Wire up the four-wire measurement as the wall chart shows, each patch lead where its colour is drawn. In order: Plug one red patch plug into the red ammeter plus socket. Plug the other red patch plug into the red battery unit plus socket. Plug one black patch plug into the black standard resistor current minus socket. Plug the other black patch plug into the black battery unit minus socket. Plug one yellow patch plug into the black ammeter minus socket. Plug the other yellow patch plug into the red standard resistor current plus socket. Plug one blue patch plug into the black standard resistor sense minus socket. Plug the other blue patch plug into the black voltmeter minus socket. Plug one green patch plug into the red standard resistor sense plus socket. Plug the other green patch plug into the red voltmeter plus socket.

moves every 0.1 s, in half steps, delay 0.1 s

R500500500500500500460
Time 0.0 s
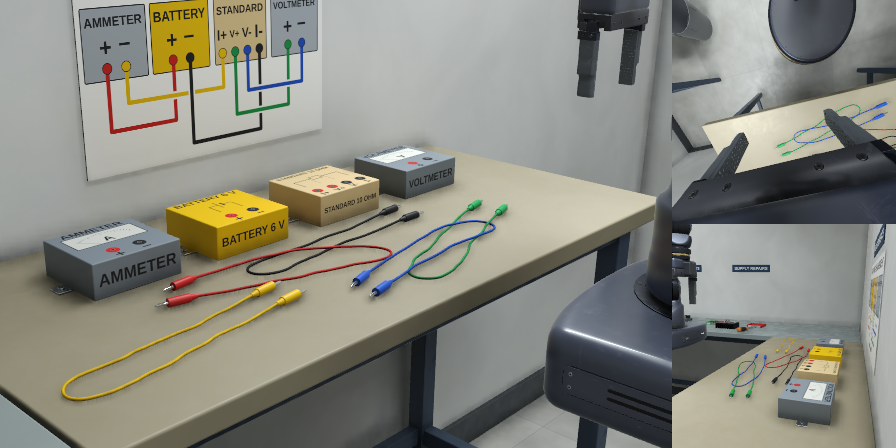C519 R592556555500600499434499425110e595456481

R484502495502496501460
R463506487503490502460
R433510478504482505460
R407514470504474508460
R395516467506470509460
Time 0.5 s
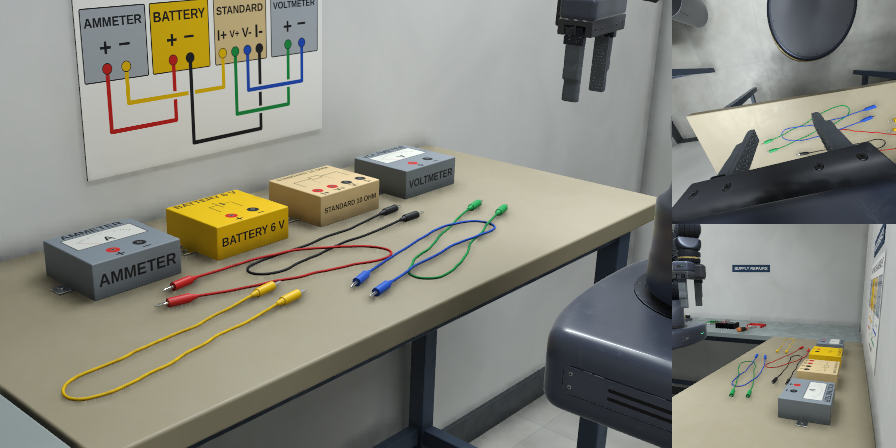C519 R581558551497600501442500419073e593456479

R389516465505468511460
R391516466505468511466
R391516466505470511500
R392516464502470511500
R390518463502468511500
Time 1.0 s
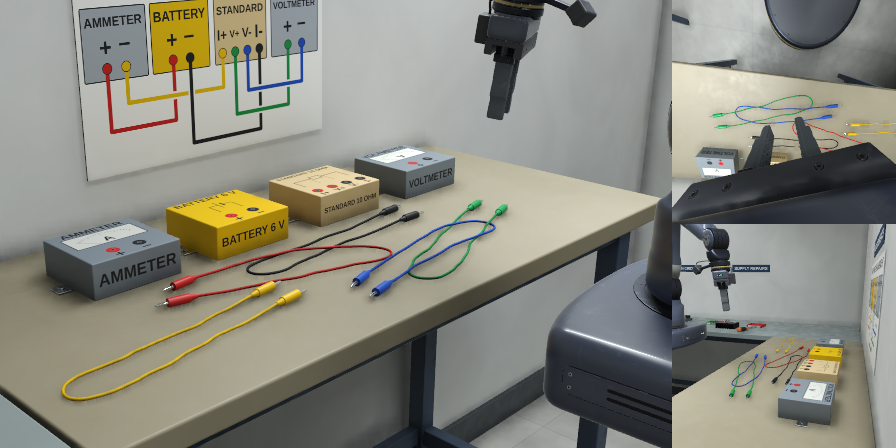C519 R551562542488599504468500405028e587455476

R389518465502468511500
R391518466501470513500
R391518466501470513500
R391518466501468513500
R391520466499468512500
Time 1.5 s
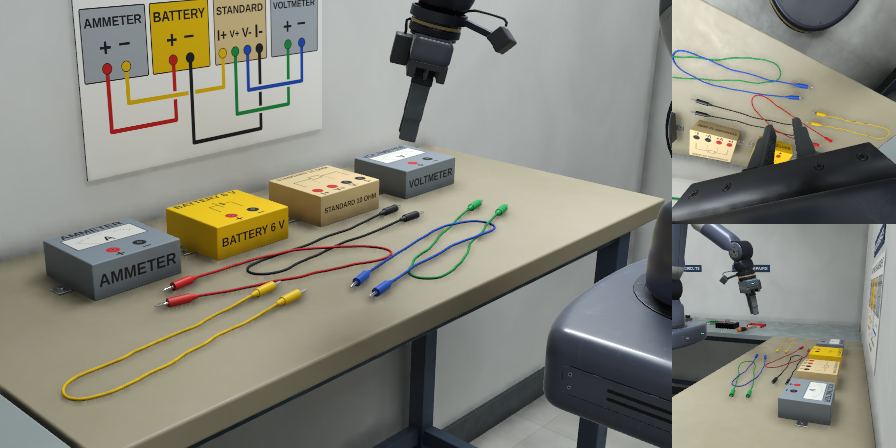C519 R521568532478597501497500400026e577458479

R389522468499470512500
R392522467498470511500
R392524467497468512500
R394530468497470512500
R394536468498470511500
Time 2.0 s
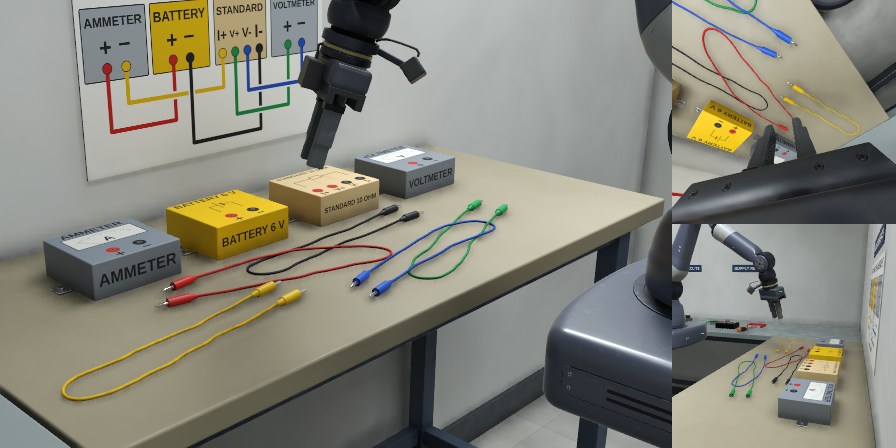C519 R491574523469595491526500403026e561465484

R398544469498470511500
R404552470496472509500
R418558475496478509500
R434558480497482508500
R449548486497486505500
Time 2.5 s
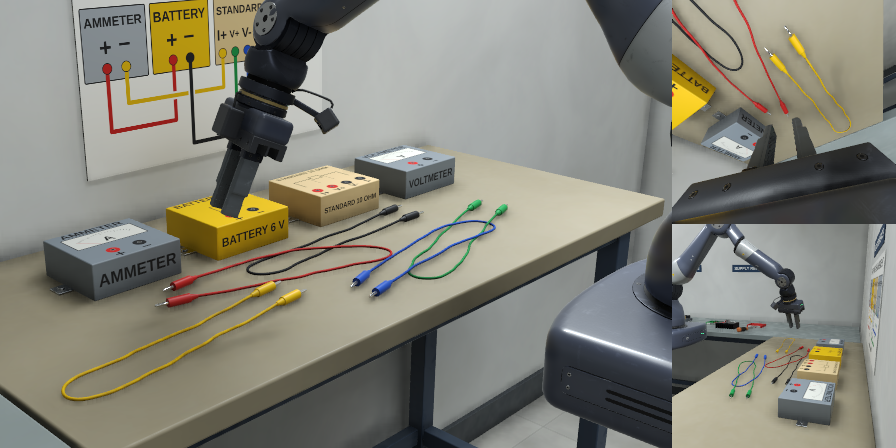C519 R466588515465592481549500413026e542479489

R465536491497490505500
R480522494499494504500
hold
hold
hold
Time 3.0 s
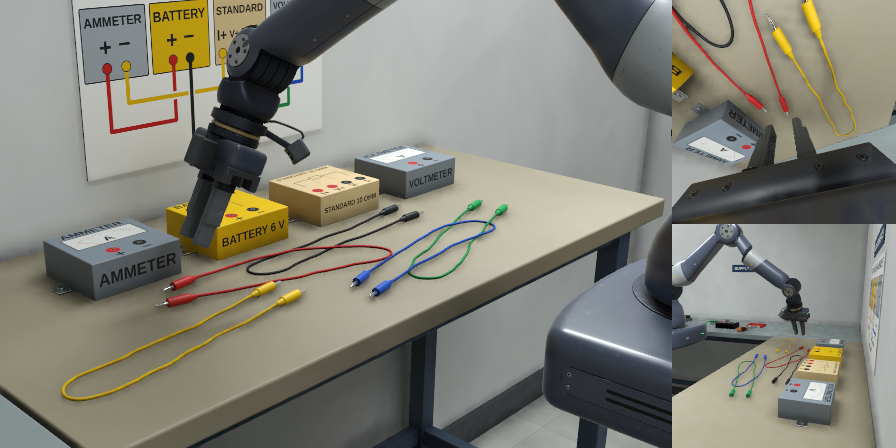C519 R459595513465591477555500416026e535487492

hold
hold
R504496501
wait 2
R501500498
R494510494
R488524490
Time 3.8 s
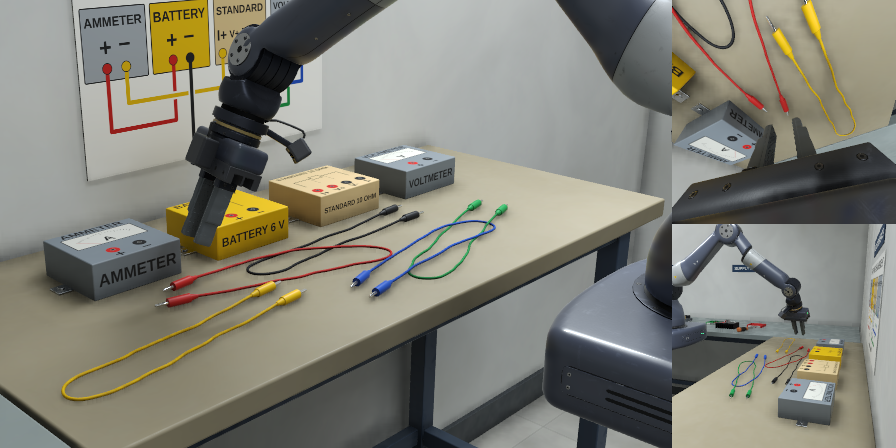C519 R459595513464591477555500416026e535487492

R482544483498498499500
R479556481
R484556487
R496548495
R501538498
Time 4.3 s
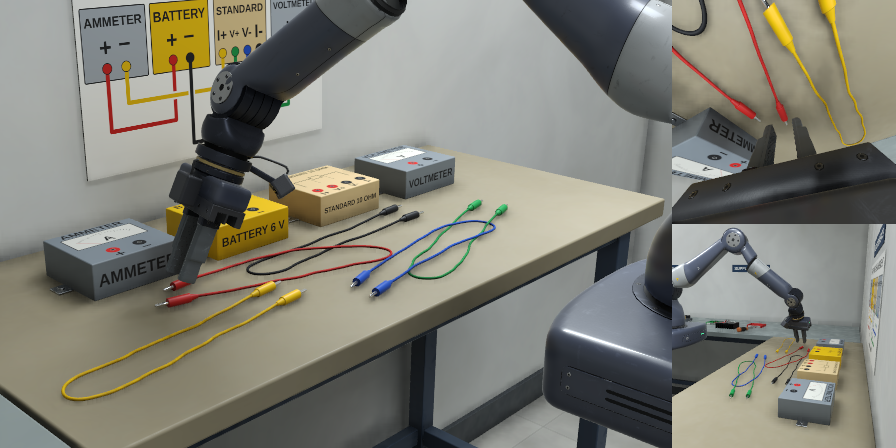C519 R454607509466591476556499417026e528496492

R503526499
R502514501
R502508501
R502504501
hold
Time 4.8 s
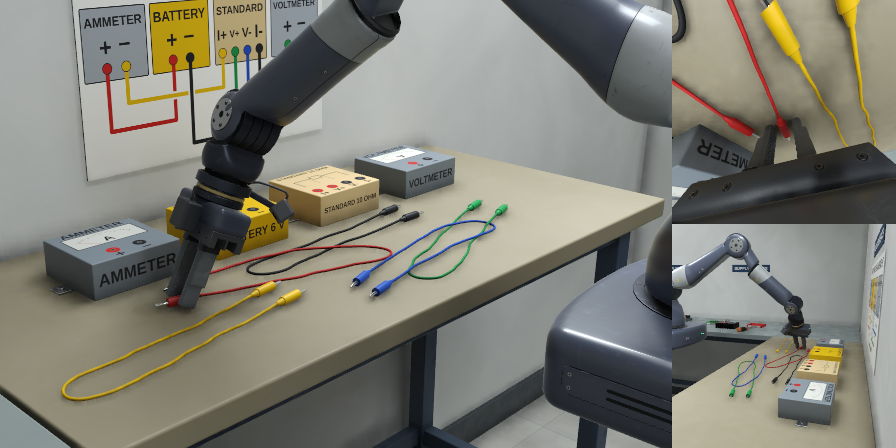C519 R454614509465591476555499417026e526500493

hold
R502504501500500500474
hold
hold
hold
hold
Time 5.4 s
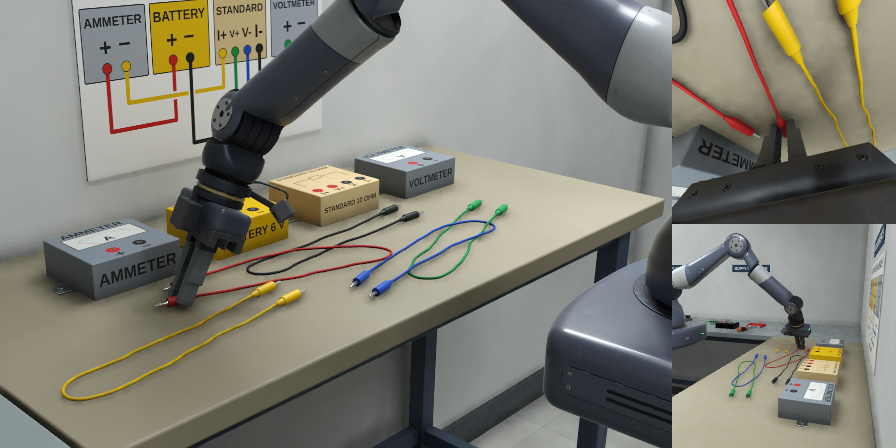C519 R454614509465591476555499417011e526500493

hold
R503492499502498497500
R503470499504492493500
R501440496510484488500
R500420493520474477500
R497414493526468472500
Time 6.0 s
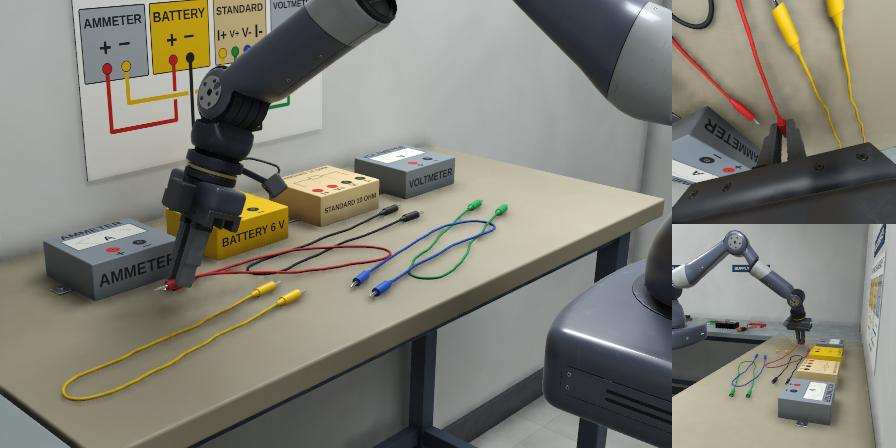C519 R454605509474594479563500422010e527497491

R497424493530466469500
R496438492533464472500
R494446491536462474500
R492454490537462477500
R491462489538464479500
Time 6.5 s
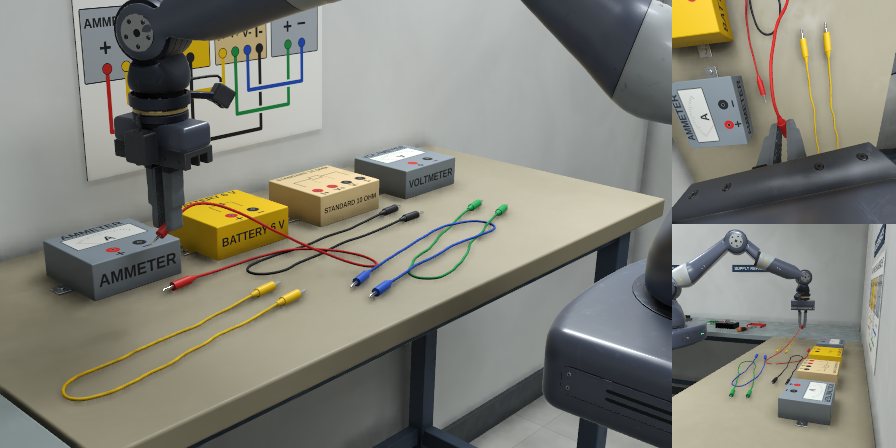C519 R452588507503600505585500448010e524494480

R489470488538462482500
R487474487540462486500
R486480486541462489500
R486484486542462491500
R484488487539462495500
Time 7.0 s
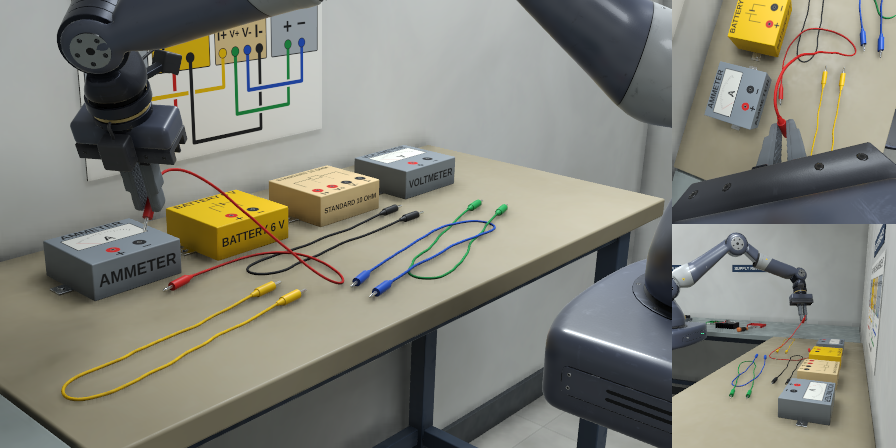C519 R448581503508589544598500481010e520494467

R482488488540460498500
R482490491539462502500
R481492492538462504500
R478496500537462505500
R475498510537462510500
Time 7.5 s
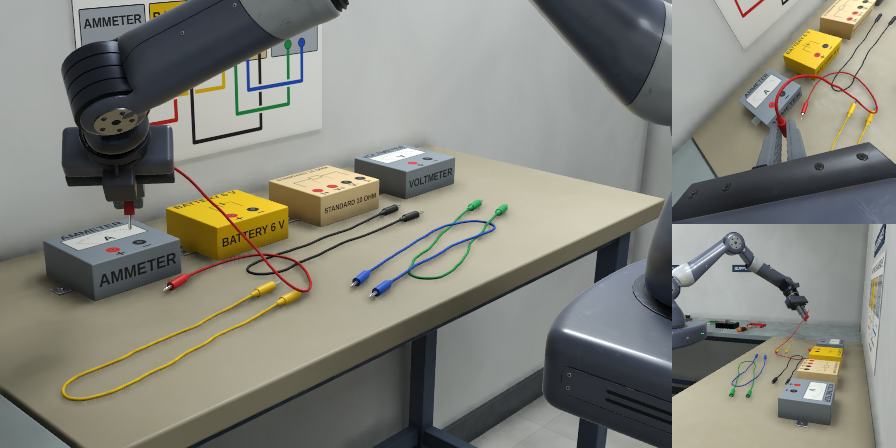C519 R442579501487567573598499519010e520492456

R471502519533462512500
R470506531525466509500
R474510536519472508500
R479508532514480507500
R488504521508488506500
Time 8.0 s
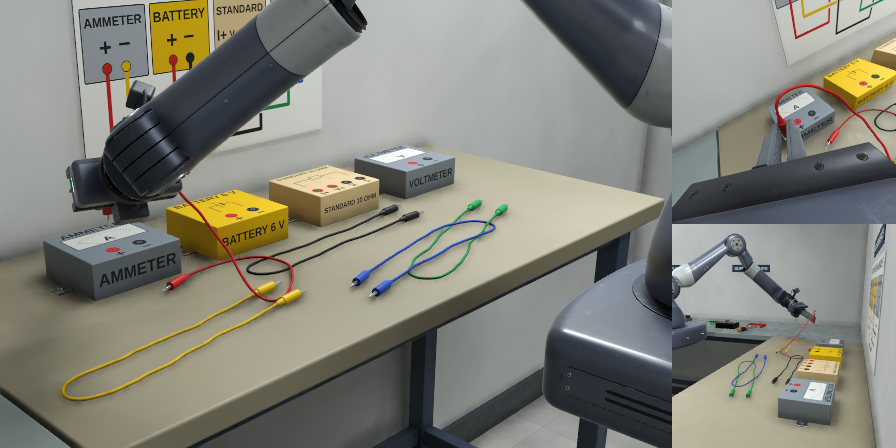C519 R434581508458546578588499548010e519494457

R496500509503494502500
hold
hold
hold
R500498522
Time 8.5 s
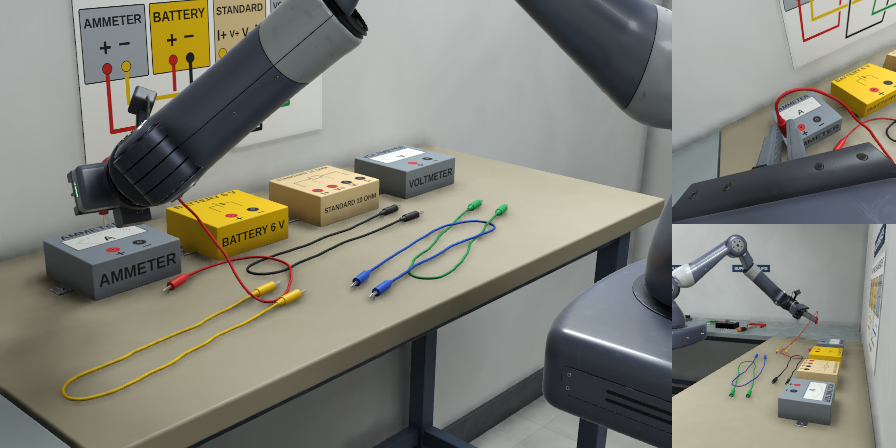C519 R433581510454543578586499551010e519495459

R496498546
R495506559499500502500
R495514562
R497526544
R499536523
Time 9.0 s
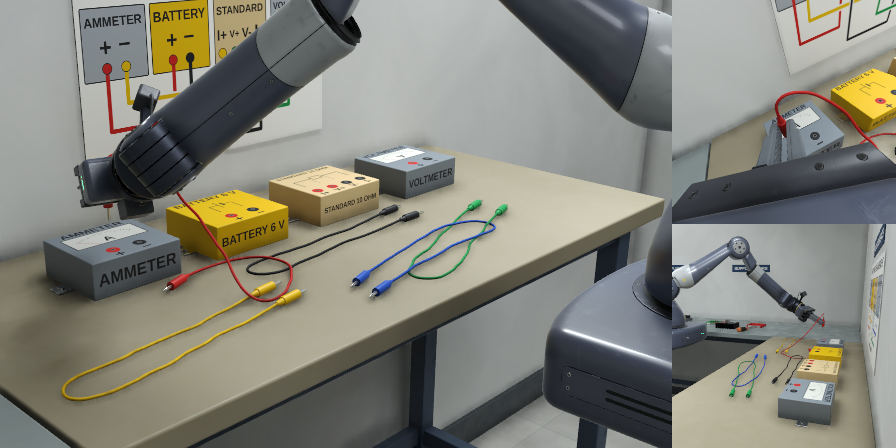C519 R431584523454543578586500551010e518498466

R501534510
R502530504
R503522499
R503514499
R503510499
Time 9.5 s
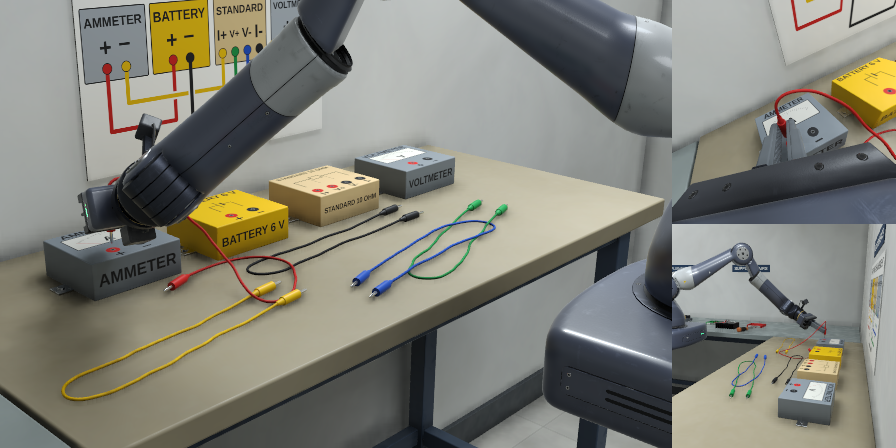C519 R430593524454543578586500551010e514504468

R503510499
R503510499
R503508499
hold
R503500499
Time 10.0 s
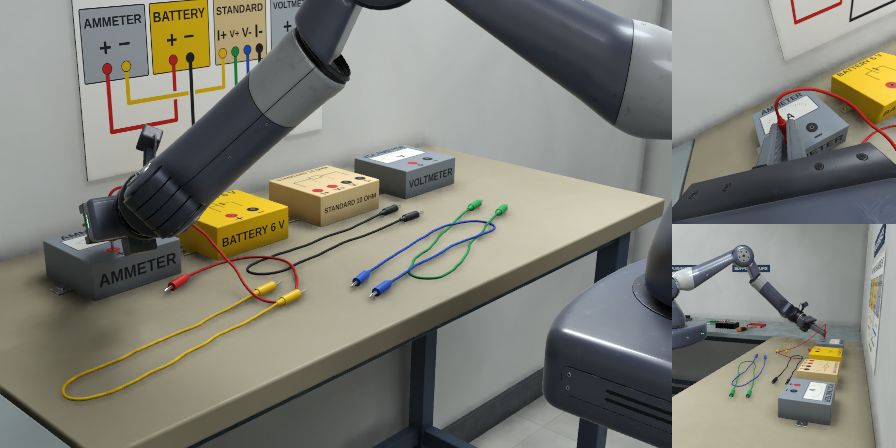C519 R431595524454543578586500551010e513507468

hold
hold
R502508501
R502516501
R503520499
R503522499
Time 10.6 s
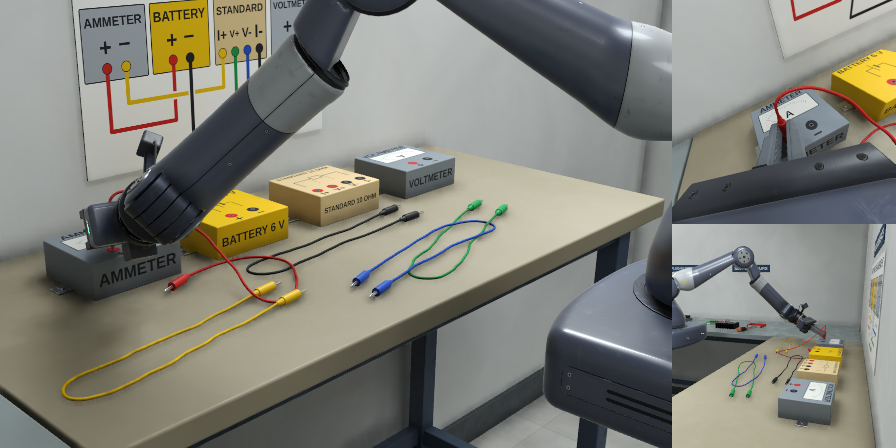C519 R431597524454543578586500551010e513508468

R502526501
R502526501
R502520501
hold
R502510501
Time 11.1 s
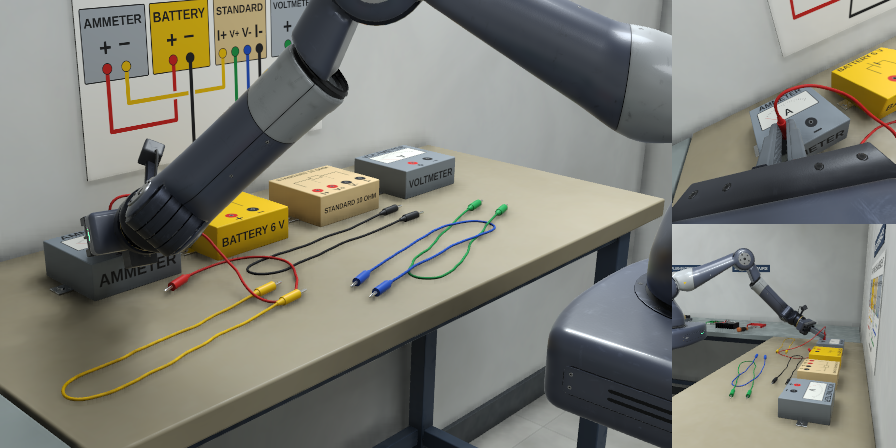C519 R431599524454541579586500551010e512510468

R502500501
R502498501
hold
hold
R502498501500500500512
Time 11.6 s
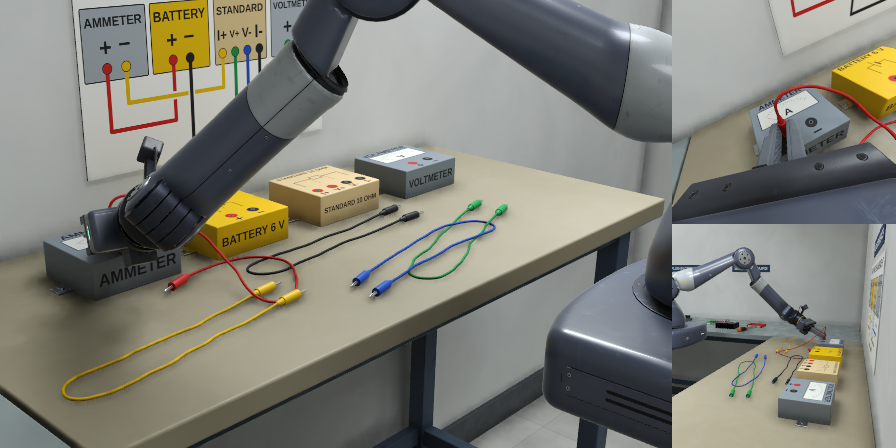C519 R431599524454543578586500551010e512509468

hold
hold
hold
R509492489498500499500
R520482473497502498500
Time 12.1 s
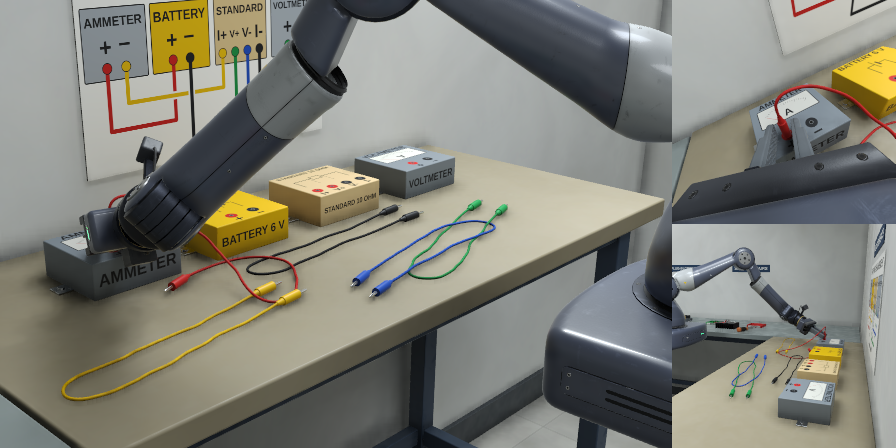C519 R431599524454543578586500551022e512509468

R531464453489508495500
R540448440476518489500
R541442441467524485500
R536448452461528484500
R534458470456530483500
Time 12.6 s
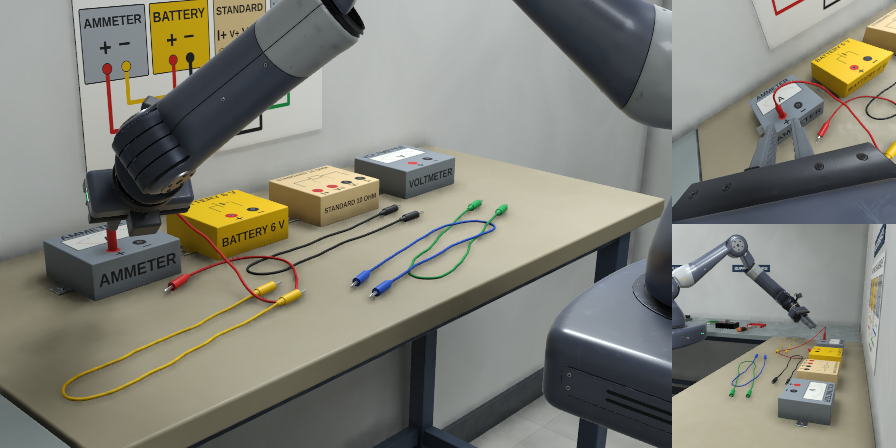C519 R439587511469561573592501538022e519495462

R533472486455532485500
R531484501454534489500
R529492510452534492500
R529496517453536495500
R529498522453536498500
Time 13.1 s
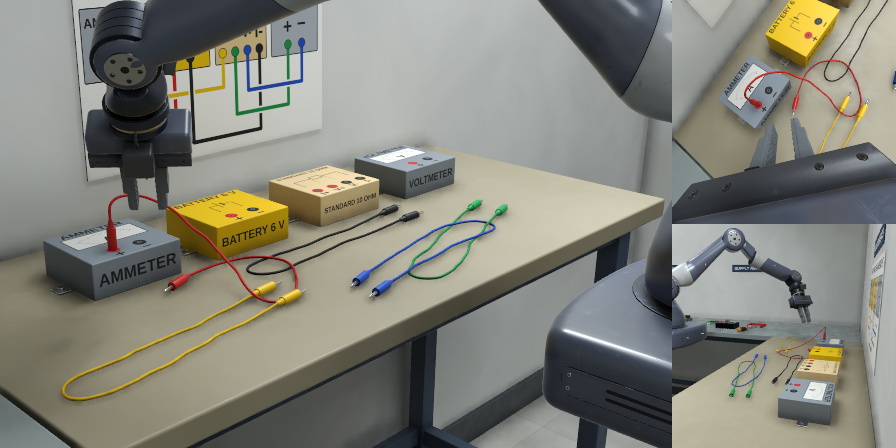C519 R447582509496589545600500507022e523490466

R528502526456536502500
R529506529456538505500
R527510528454538508500
R526512529453538512500
R522516532457538515500
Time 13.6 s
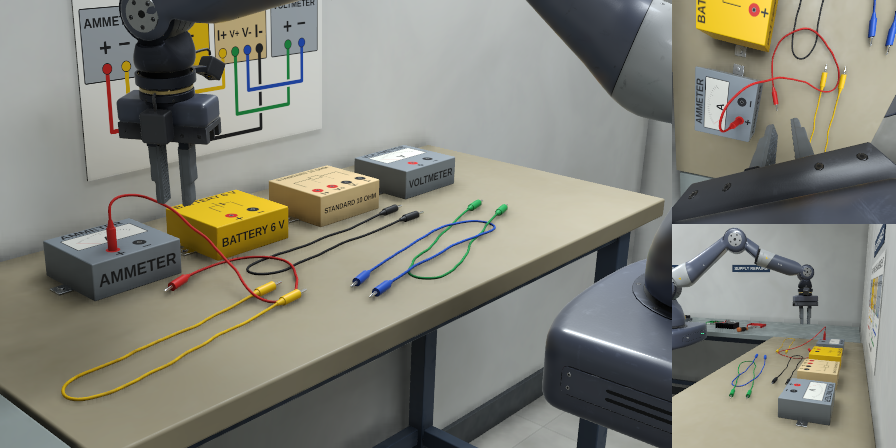C519 R454584516501600504596500472022e525493481

R518526534457538517500
R512536532461534520500
R505546532468530520500
R497544527475522517500
R496540521482516512500
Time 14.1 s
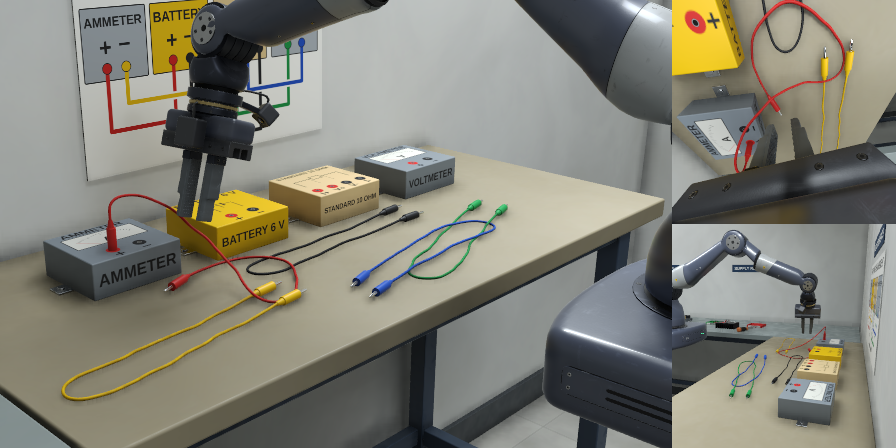C519 R457594525481594471582499443022e530498498

R497526512490510508500
hold
R502500501499502502500
R503498499
hold
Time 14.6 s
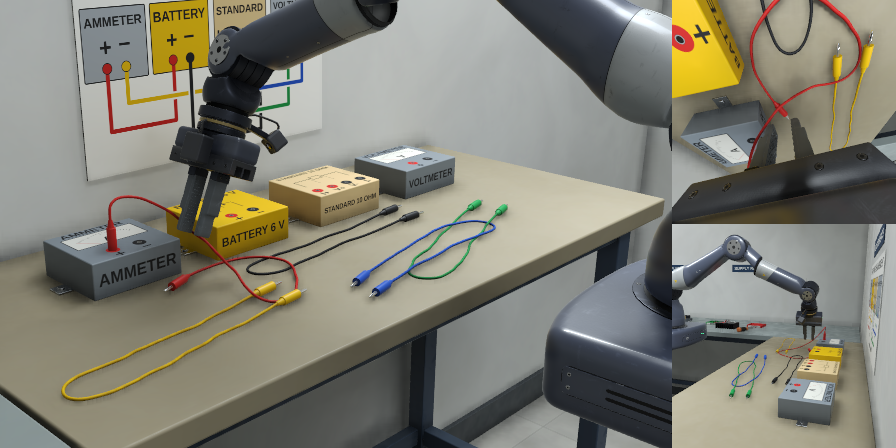C519 R456598528474590466578499438022e530503503

hold
R494508494500502500504
R489520488500506500500
R482534483502510501500
R482542481502512501500
R487544487500508500500
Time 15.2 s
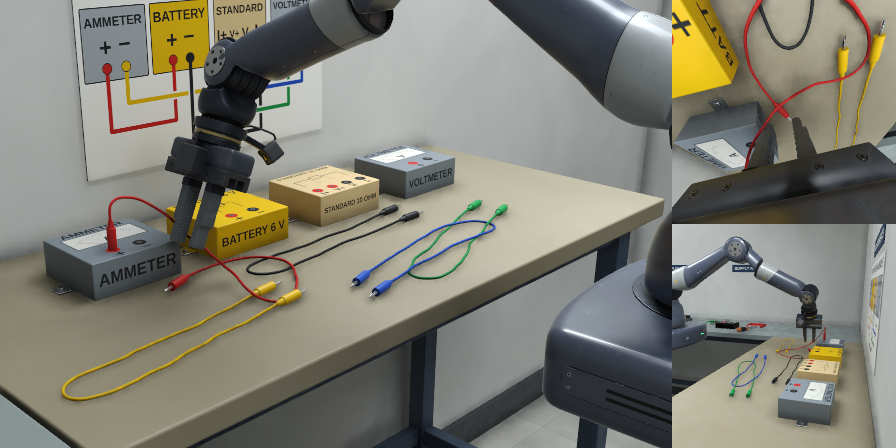C519 R453603525473591468575499434026e528505502

R494540494500504500500
R498532499
R501522498
R503514499
R503508499
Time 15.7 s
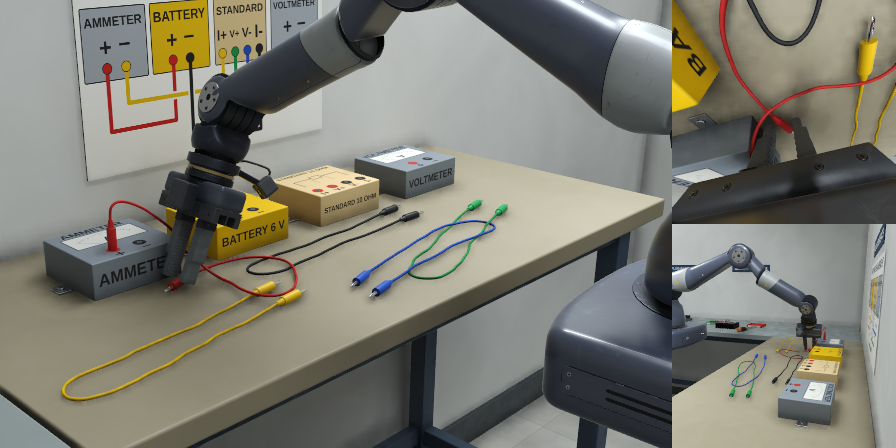C519 R451613523472591469573499431026e525511502

hold
hold
hold
hold
R502502501500500500474
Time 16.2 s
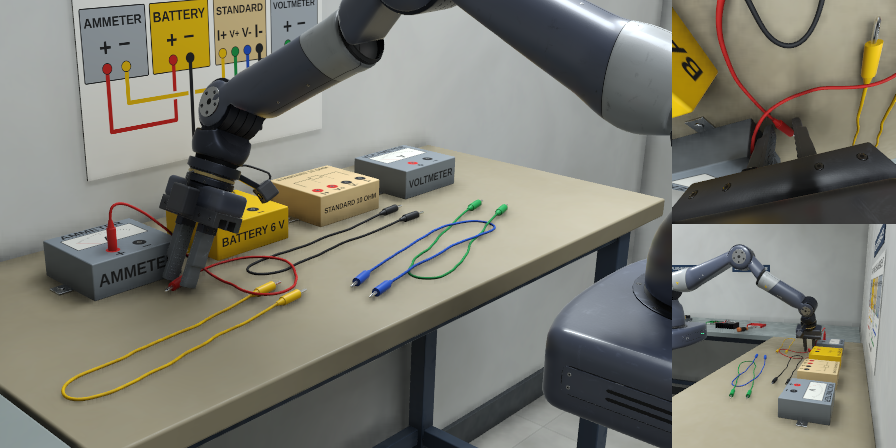C519 R451614523471591469573499431026e525512502

hold
hold
hold
hold
hold
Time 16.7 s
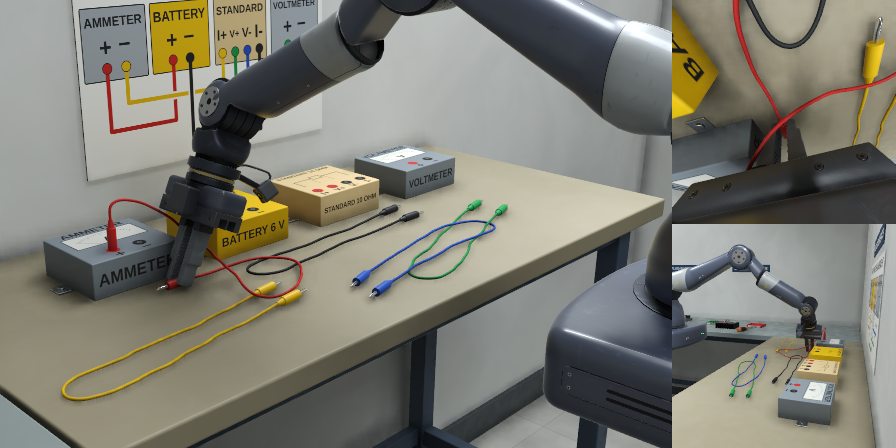C519 R451614524471591469573499431011e525512502

R503492499501498498500
R503470499505494496500
R507442497513488492500
R517418492524480482500
R528412490533472476500
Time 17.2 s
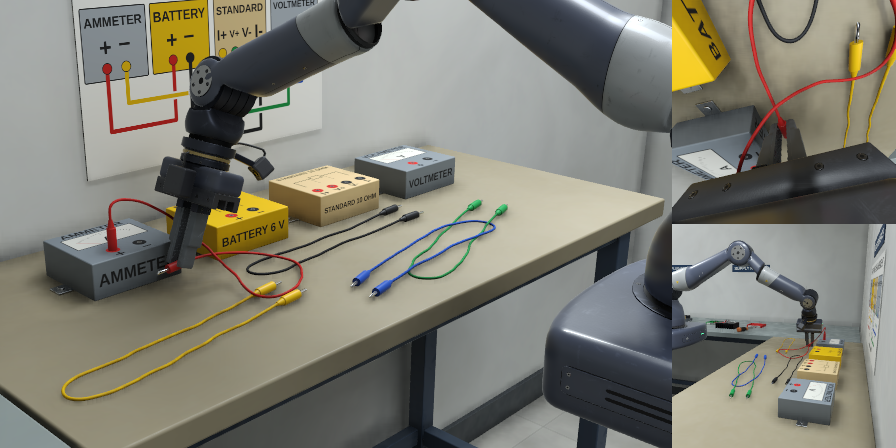C519 R452606523478594473577500436010e526508500

R537420488539468473500
R540434490541468474500
R539442495542468477500
R538452501544468481500
R533462505544466484500
